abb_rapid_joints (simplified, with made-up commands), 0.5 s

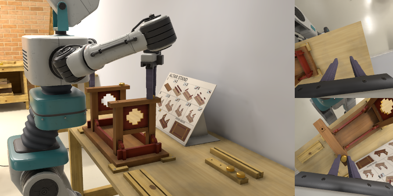R joints 119 50 -100 120 -67 91 113, 365 -190 245, 0 0 -100, 69 72 1, 27. L joints 100 95 -93 125 -87 97 20, 310 420 158, 0 1 -100, 17 98 1, 49. Torso joints 339. Base. Camera -170 -1189 494, 45 86 -22, 89 -46 1
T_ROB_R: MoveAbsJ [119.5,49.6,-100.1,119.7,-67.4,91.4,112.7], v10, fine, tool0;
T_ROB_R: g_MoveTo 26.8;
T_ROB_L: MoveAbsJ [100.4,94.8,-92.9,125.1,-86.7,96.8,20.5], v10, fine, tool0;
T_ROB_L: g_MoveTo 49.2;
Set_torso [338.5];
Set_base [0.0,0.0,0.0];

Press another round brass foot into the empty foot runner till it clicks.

T_ROB_R: MoveAbsJ [119.8,49.6,-99.6,119.5,-66.8,92.1,112.6], v10, fine, tool0;
T_ROB_R: g_MoveTo 0.2;
T_ROB_L: MoveAbsJ [100.5,94.8,-92.9,125.1,-86.6,97.0,20.5], v10, fine, tool0;
